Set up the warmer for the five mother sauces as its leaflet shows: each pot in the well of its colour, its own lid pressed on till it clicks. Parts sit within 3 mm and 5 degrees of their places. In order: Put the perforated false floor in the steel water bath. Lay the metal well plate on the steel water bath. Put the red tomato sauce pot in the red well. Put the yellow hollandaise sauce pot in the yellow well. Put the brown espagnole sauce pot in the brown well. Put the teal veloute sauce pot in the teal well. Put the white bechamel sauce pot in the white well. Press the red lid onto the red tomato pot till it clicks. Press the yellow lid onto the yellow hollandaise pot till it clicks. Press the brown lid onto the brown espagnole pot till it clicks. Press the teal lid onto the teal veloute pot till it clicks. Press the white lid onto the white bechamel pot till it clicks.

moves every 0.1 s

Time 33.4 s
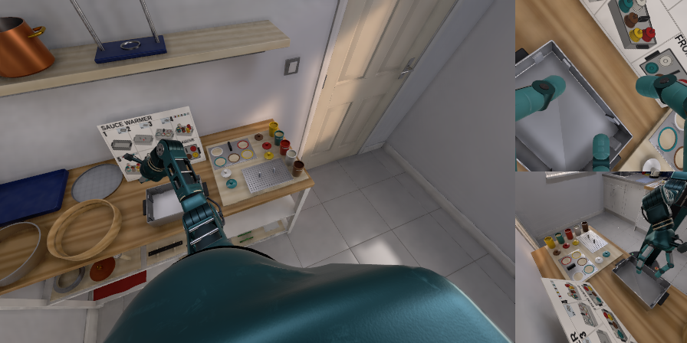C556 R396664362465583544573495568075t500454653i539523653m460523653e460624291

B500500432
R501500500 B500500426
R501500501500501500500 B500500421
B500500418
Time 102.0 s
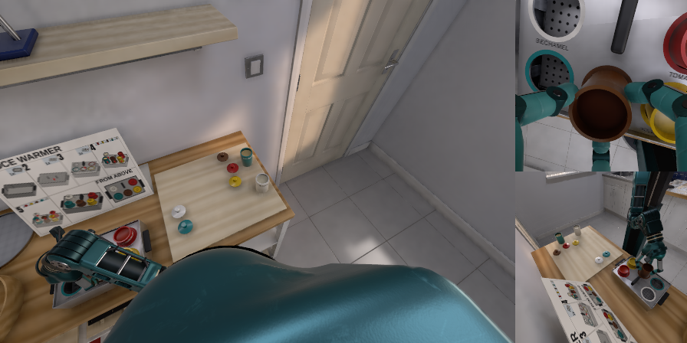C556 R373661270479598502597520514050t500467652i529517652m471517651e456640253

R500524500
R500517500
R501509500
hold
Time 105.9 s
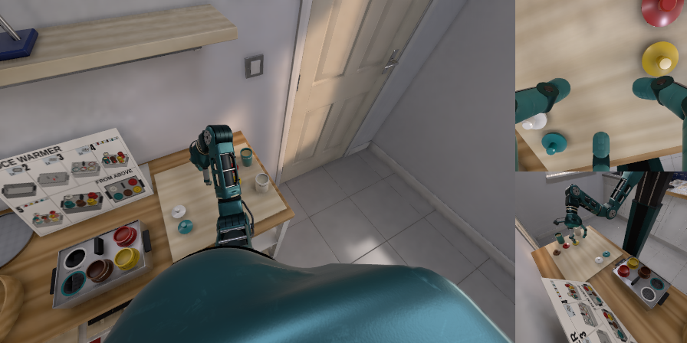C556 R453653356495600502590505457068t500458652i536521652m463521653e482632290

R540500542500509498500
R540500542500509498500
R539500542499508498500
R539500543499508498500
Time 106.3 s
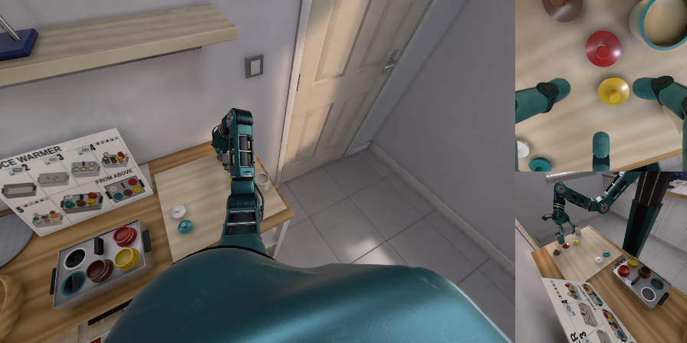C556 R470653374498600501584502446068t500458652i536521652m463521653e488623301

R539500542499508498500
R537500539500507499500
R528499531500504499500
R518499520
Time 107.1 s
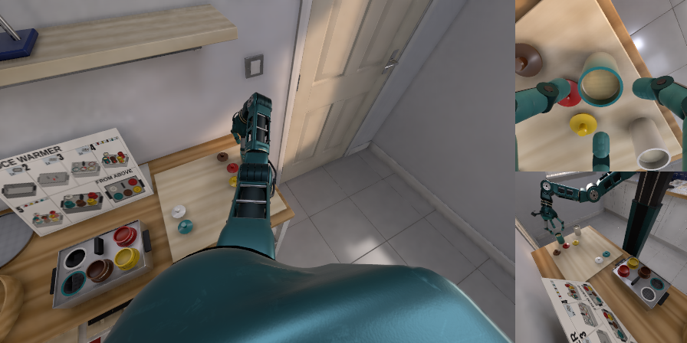C556 R485653390500600500580500440068t500458652i537521652m463521653e496606314

hold
hold
hold
R499500500
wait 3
R500507500
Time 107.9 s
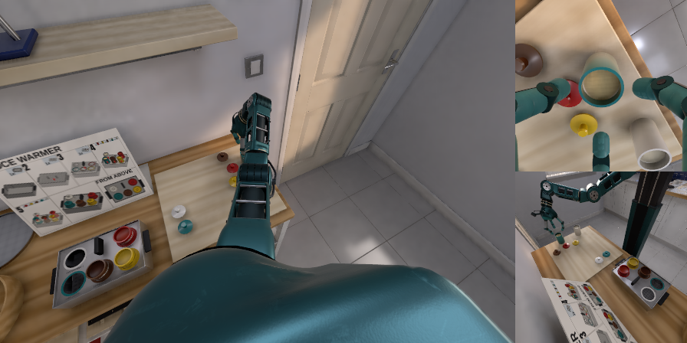C556 R485654390500600500580500440068t500458652i537521652m463521653e496606314

R500515500501501500500
R500526499
R500531500
R499528500
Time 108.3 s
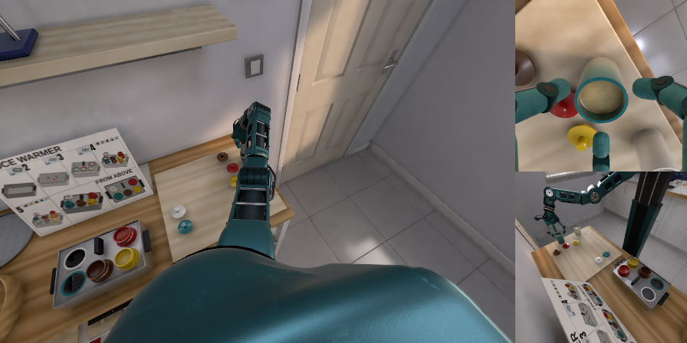C556 R485663390500600500579500439068t500458652i537521652m463521653e496609313

R500519500
R500509500
hold
hold
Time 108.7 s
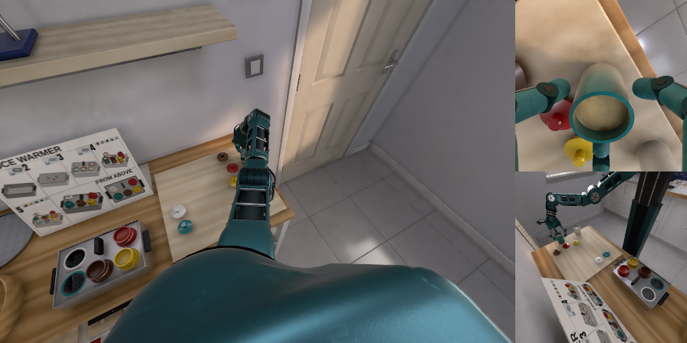C556 R485668390500600500579500439068t500458652i537521652m463521653e496609313

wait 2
Rt500504501i496498501m505497500
hold
R500500500t500504500i496498500
Rt500506500i495497500m505497500
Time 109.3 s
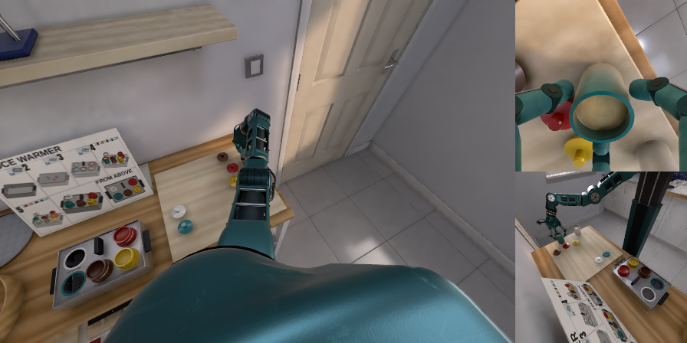C556 R485668390500600500579500439059t500462653i533519653m467519653e496609313

Rt500506500i495497500m505497500
Rt500505500m505497500
Rt500501499i498499499m502499499
Rt500512496i485492494m515491494
Rt500522491i473484487m528484486
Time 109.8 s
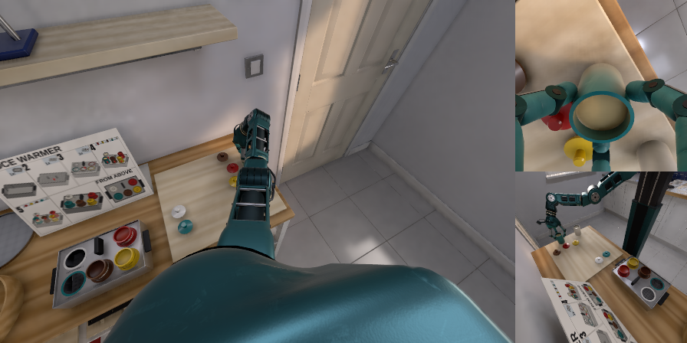C556 R485668390500600500579500439052t500466652i530517652m471517653e496609313

Rt500529487i465480480m535480479
R500496500m534480480
R500491500
R500481500i467481481
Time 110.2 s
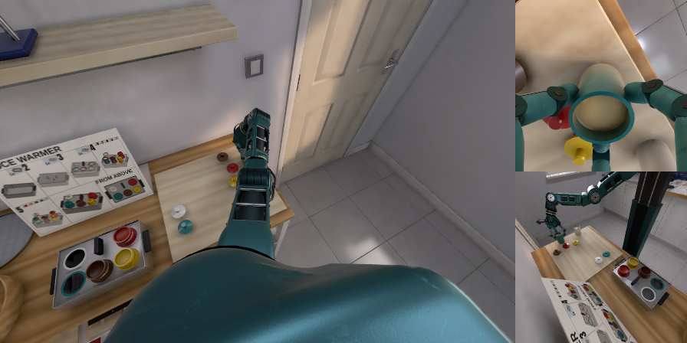C556 R485667389500600500579500439049t500468652i529517652m472516652e496609312

R500471500
R500468500
R500474500
R500485499
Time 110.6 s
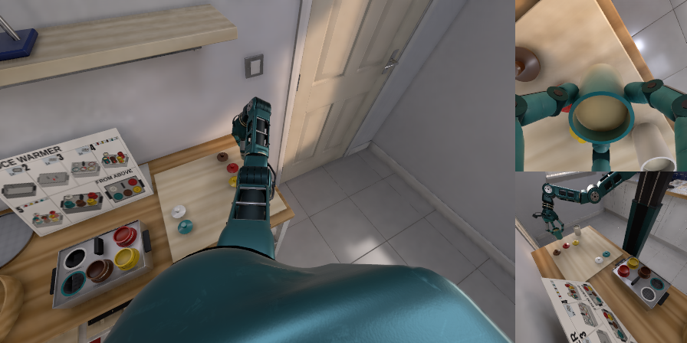C556 R485656390500600501579500439049t500468652i529517652m472516652e496608313

R500493500
R500498500
hold
hold
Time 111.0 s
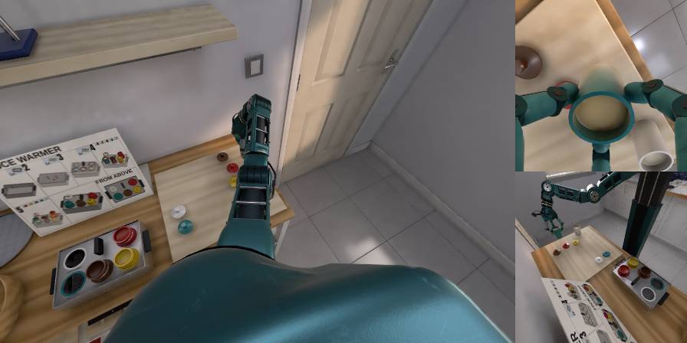C556 R485654390500600500579500439049t500468652i529517652m472516652e496607313

R494498494500499500500
R487497487500497500500
R475496476500495500500
R466495467500494500500
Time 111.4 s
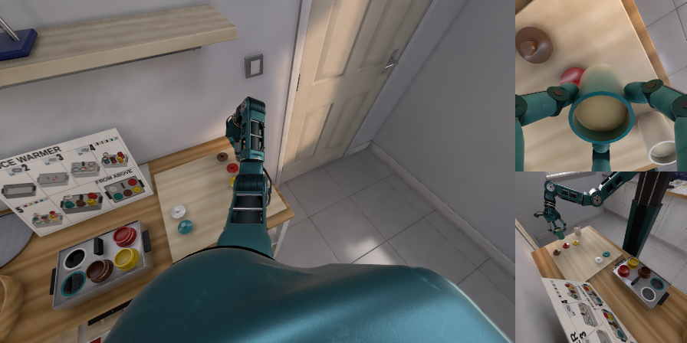C556 R478653383500600501582501443049t500468652i529517652m472516652e493613310

R461494462500493500500
R461493460499492500500
R460493460499492500500
R460494460499492500500
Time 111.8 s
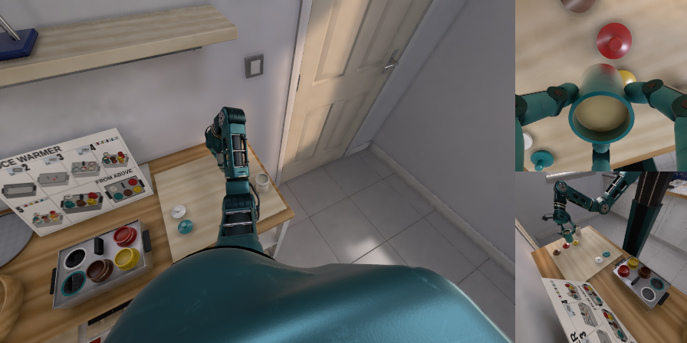C556 R462651367500600501588501453049t500468652i529517652m472516652e486623301

R460494461499492500500
R460494461499492500500
R459494460500492500500
R460495460500492500500
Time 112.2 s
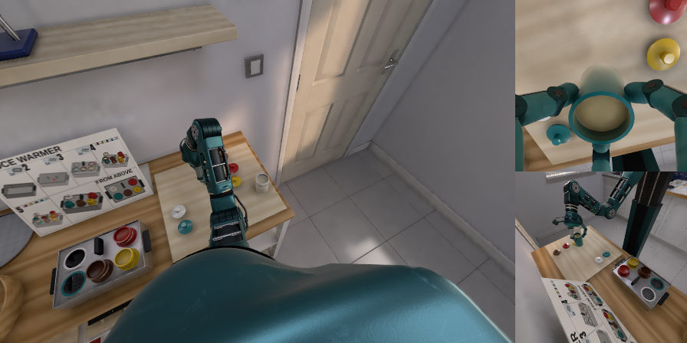C556 R445648350500600501593500463049t500468652i529517652m472516652e478629293

R460495460499492501500
R460494461499492501500
R459495461499492500500
R459495460500492500500
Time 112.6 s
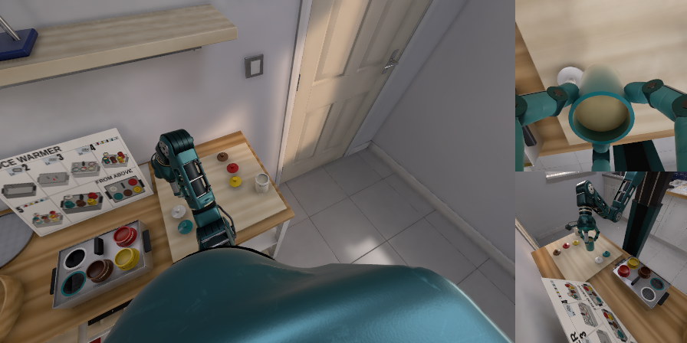C556 R428647334500600501597500474049t500468652i529517652m472516652e470632286

R460496460500492500500
R460496460500492500500
R461496461499492500500
R460497461499492501500
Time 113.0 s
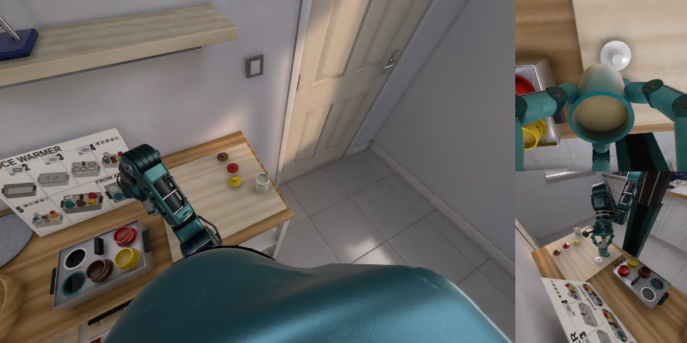C556 R411645317500600501599500486049t500468652i529517652m472516652e461633279

R460497461500492501500
R460497461500492501500
R460498460500492500500
R460499460500492500500
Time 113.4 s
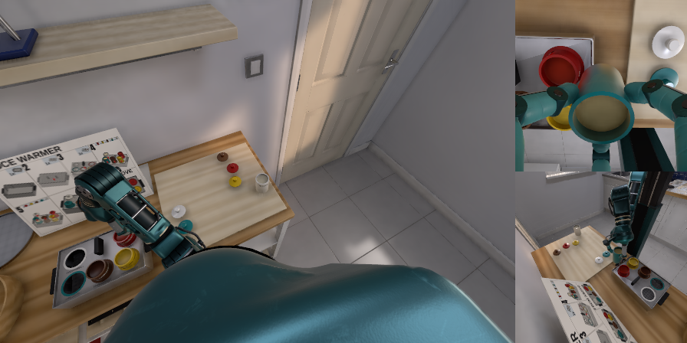C556 R394645301500600501600500497049t500468652i529517652m472516652e452632272

R460499461500492501500
R460498461500492501500
R460498461500492501500
R461499460500492501500
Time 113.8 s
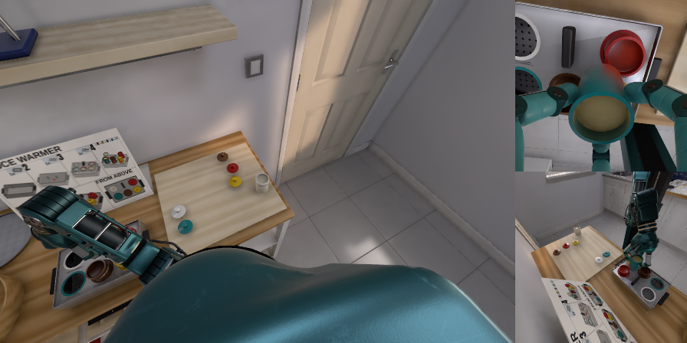C556 R377645284499600501600501509049t500468652i529517652m472516652e443629265

R461499460500492501500
R460499461500492500500
R461500462500493500500
R464501464500494501500
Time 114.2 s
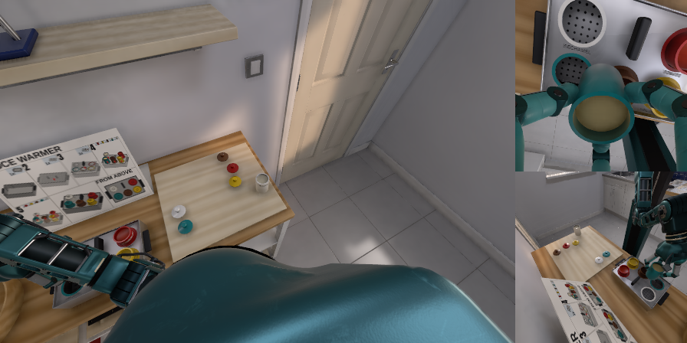C556 R361645268500600501598500519049t500468652i529517652m472516652e434623257

R473503473
R483504483
R493503493
R498500498499499501500
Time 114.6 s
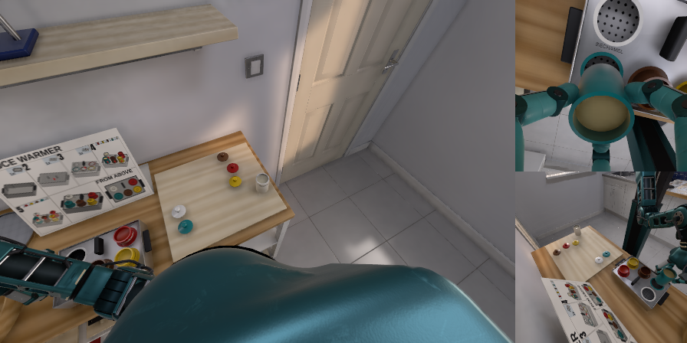C556 R354647262499600501598501521049t500468652i529517652m472516652e430620253

hold
hold
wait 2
R501499500
R502499500
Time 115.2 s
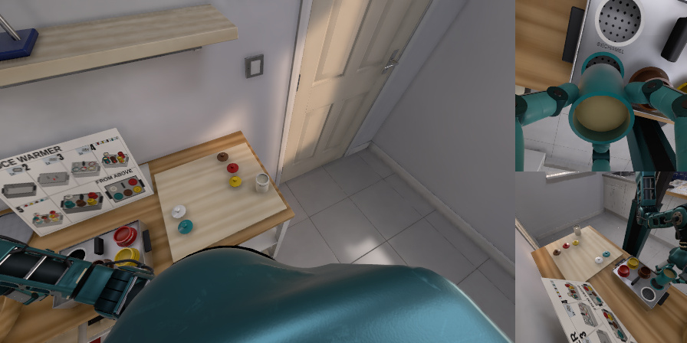C556 R354647262499600500598501522049t500468652i529517652m472516652e430620253

hold
Ri467480481m533480481
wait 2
R500506500
R500514500
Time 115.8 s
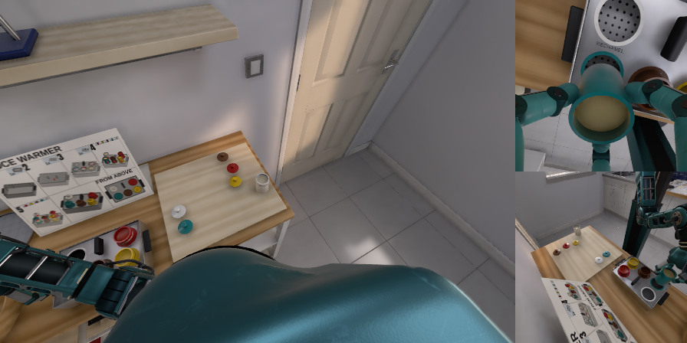C556 R355647262499600500598501522049t500468652i529517652m472516652e430620253

R501521500
R501522500
R501520500
R500517500501500500500
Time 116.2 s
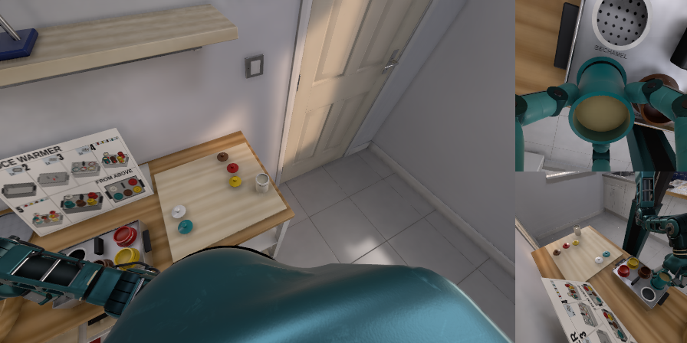C556 R355656262499600500598501522049t500468652i529517652m472516652e433623253

R500520500
R500524500
R501523500
R501517500
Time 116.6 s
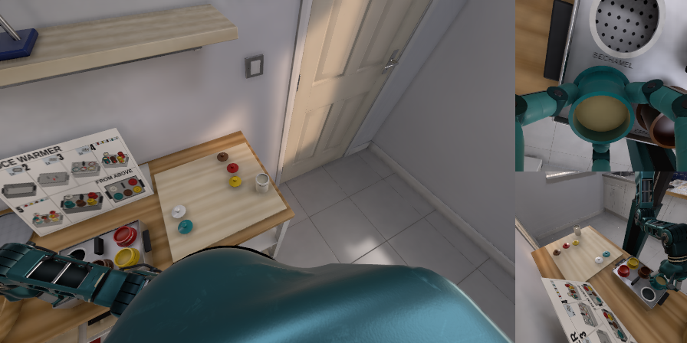C556 R355666262499600501598500522049t500468652i529517652m472516652e435626252

R500509500
hold
R500499500i467480481m533480481
Ri467480481m533480481
R500500500t500521492i474484488m526484488
Rt500507498i491494497m509494497
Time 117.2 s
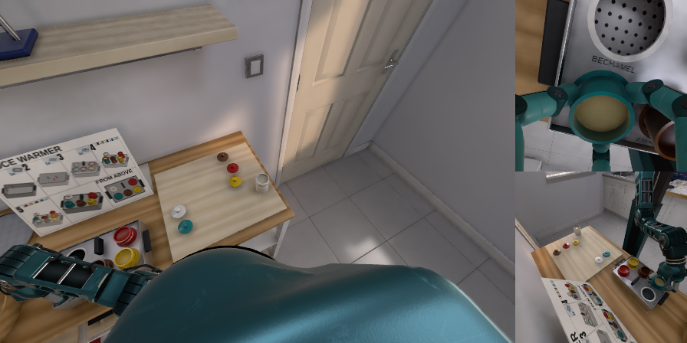C556 R355668262499600501598501522049t500468652i529517652m472516652e435626252

Rt500499500i501500500m499500500
Rt500499500
Rt500499500i501501500m499501500
Rt500498500i501501500m499501500
Rt500497500i502501500m497502500
Ri502501500
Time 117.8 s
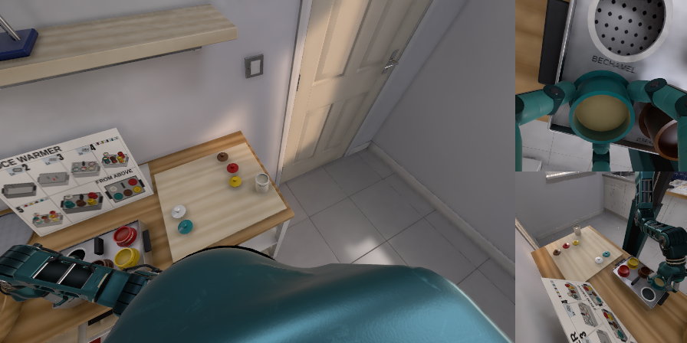C556 R355668262499600501598501522056t500464652i532518652m469518652e435626252

Rm498501500
Rt500499500
R501498500t500499500
R501491500t500499500m499501500
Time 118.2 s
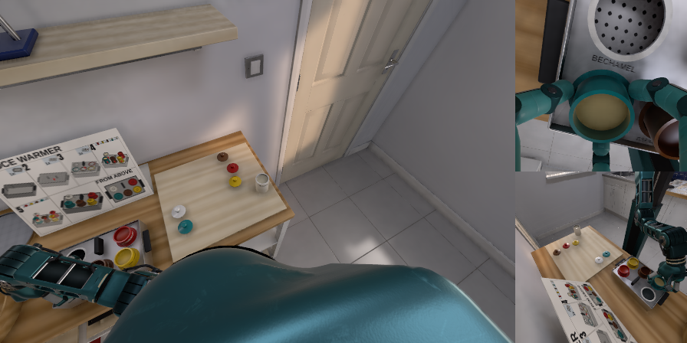C556 R355668262499600501598501522060t500462652i533519652m467519652e435626252

R501483501t500497500i503502500m497502500
R505473503500502500500t500496500
R512468508500504500500
R525475516500507500500
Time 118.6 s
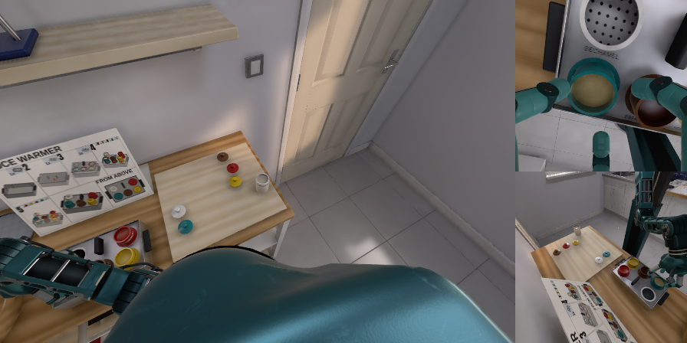C556 R358657264498600501598502518067t500458652i536521652m464521652e435626253

R537487523499510499500
R546496528499512499500
R549498530500512499500
R550499531500512499500
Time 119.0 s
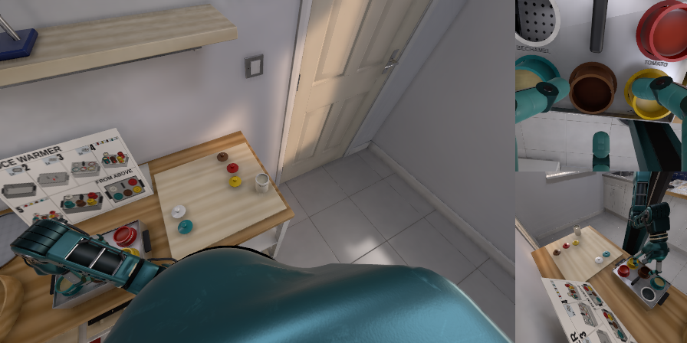C556 R377654275498600501600502502067t500458652i536521652m464521652e445633256

R549499531500513499500
R549499531500513499500
R550499531500512499500
R550499531500512499500
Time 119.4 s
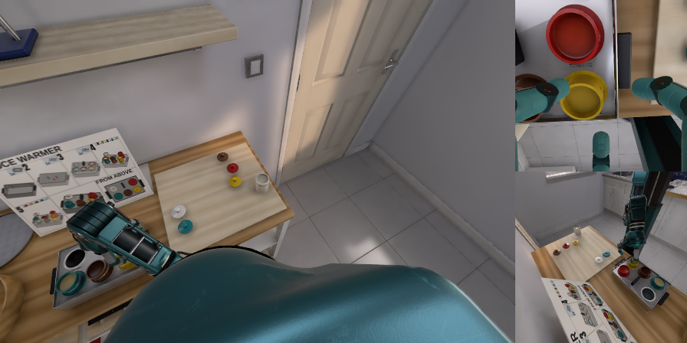C556 R397653288498600501599502484067t500458652i536521652m464521652e457639259

R550499531500513499500
R550500531500513499500
R550500531500513499500
R549500531500512499500
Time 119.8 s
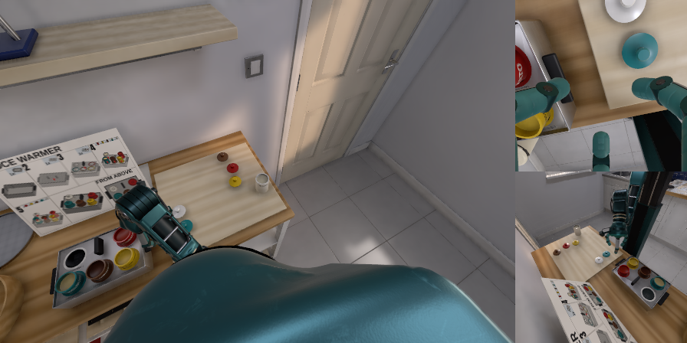C556 R418653301498600501594502466067t500458652i536521652m464521652e468642262

R549499531500512499500
R549500530500512499500
R550499531500513499500
R549500531500513499500
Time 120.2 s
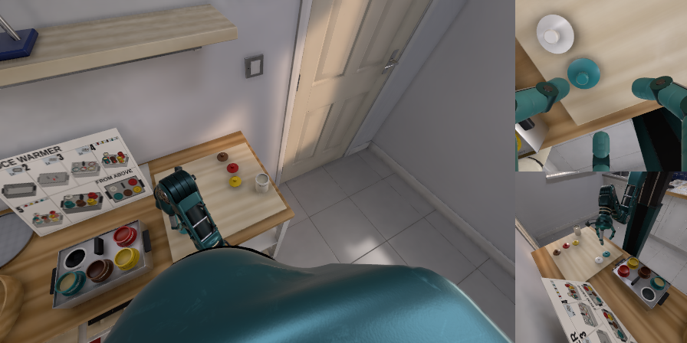C556 R439653313499600501586501450067t500458652i536521652m464521652e476644265

R549500530500513499500
R549500530500512499500
R549500531500512499500
R549500531500512499500
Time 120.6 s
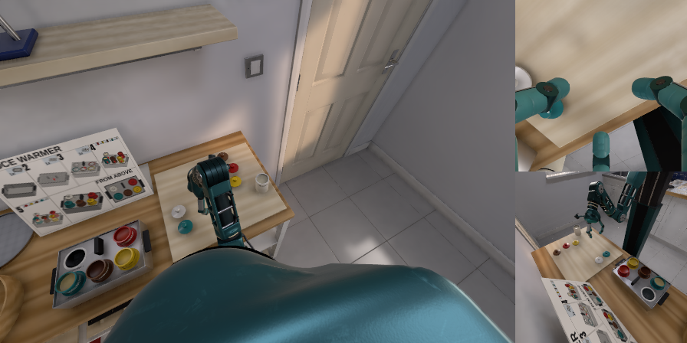C556 R459653326499600500576501435067t500458652i536521652m464521652e484643270

R549500531500513499500
R549500530501513499500
R549500530501512499500
R549500530500512499500
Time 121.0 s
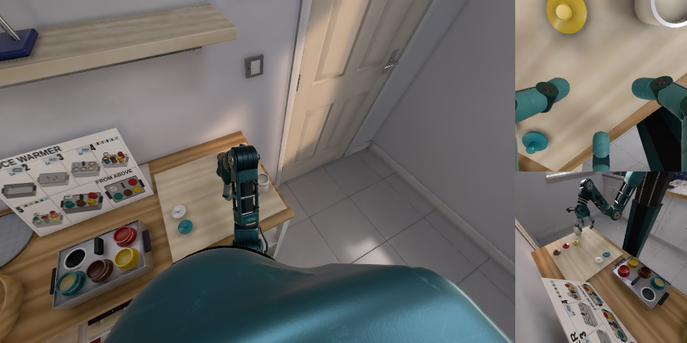C556 R480653339500600500563500422067t500458652i536521652m464521652e491641276

R549500531500512499500
R548500530500512500500
R545500528501510500500
R535500521501506499500
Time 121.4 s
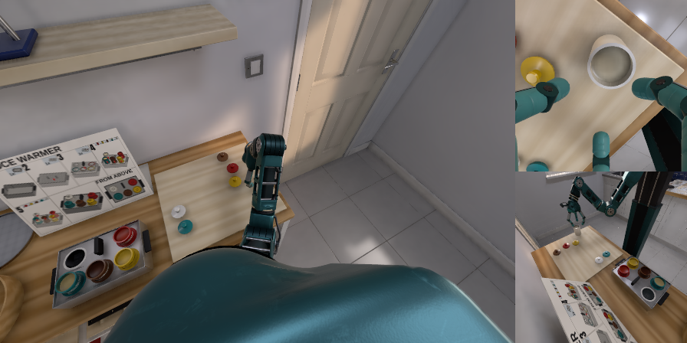C556 R499653351499600500550500413067t500458652i536521652m464521652e499637284

R522499514
R510499507
hold
hold
